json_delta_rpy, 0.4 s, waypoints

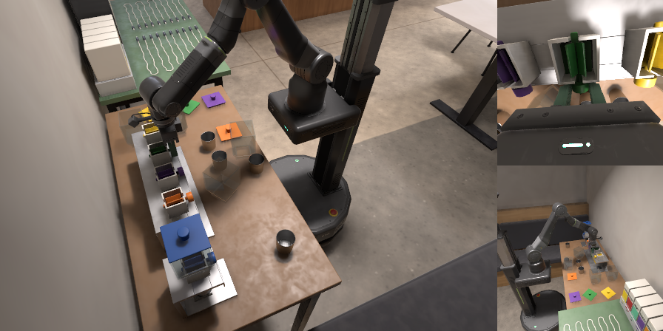R 618 91 163, 0 2 -100, -1 -100 -2, 28. Base. Camera 652 853 912, -24 -61 -76, -92 39 -1

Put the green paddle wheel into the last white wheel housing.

{"arm": {"position": {"x": -0.1, "y": -1.2, "z": -2.5}, "rotation": {"roll": 0.0, "pitch": 0.0, "yaw": 2.0}, "grip": 0.16}, "base": {"forward": -0.1, "left": 0.2, "turn_left": 0.0}}
